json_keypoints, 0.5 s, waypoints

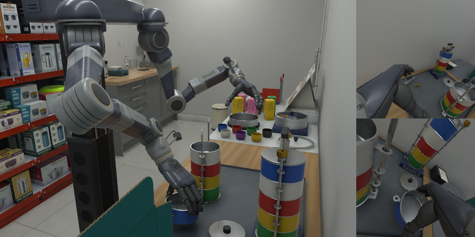R 365 -180 82, -1 0 -100, 97 -26 -1, 96, tips 15 -11 123, 22 105 124, 3 103 125, -13 100 122, -29 105 101. L 449 255 287, -9 -71 -70, -97 21 -9, 96, tips 15 18 120, 21 -111 121, 4 -112 122, -12 -112 118, -28 -107 100. Base. Camera 660 -882 575, -38 88 -29, 92 39 -2
{"right": {"points": [366.0, -179.9, 202.1, 309.4, -164.9, 82.4, 421.4, -194.8, 81.8], "thumb": [15.2, -10.9, 123.4], "index": [22.0, 105.4, 124.2], "middle": [3.3, 103.3, 125.2], "ring": [-12.6, 99.9, 121.6], "little": [-28.5, 105.4, 101.0]}, "left": {"points": [459.2, 340.3, 371.4, 392.2, 267.5, 282.1, 505.2, 243.3, 292.5], "thumb": [15.5, 17.9, 119.8], "index": [20.9, -111.1, 120.9], "middle": [3.7, -111.8, 122.5], "ring": [-12.2, -112.4, 118.4], "little": [-27.9, -107.3, 100.2]}, "base": [0.0, 0.0, 0.000]}

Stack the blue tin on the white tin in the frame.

{"right": {"points": [367.0, -176.7, 401.6, 314.4, -168.6, 281.9, 418.4, -184.7, 281.3], "thumb": [14.2, 22.0, 127.4], "index": [19.9, 88.3, 128.3], "middle": [3.7, 89.5, 126.0], "ring": [-11.6, 95.8, 122.6], "little": [-28.5, 105.4, 100.9]}, "left": {"points": [458.8, 340.5, 371.8, 391.9, 267.7, 282.4, 504.9, 243.6, 292.8], "thumb": [16.3, 18.5, 119.5], "index": [20.7, -111.8, 121.6], "little": [-28.8, -110.5, 97.7]}, "base": [0.1, 0.0, 0.000]}
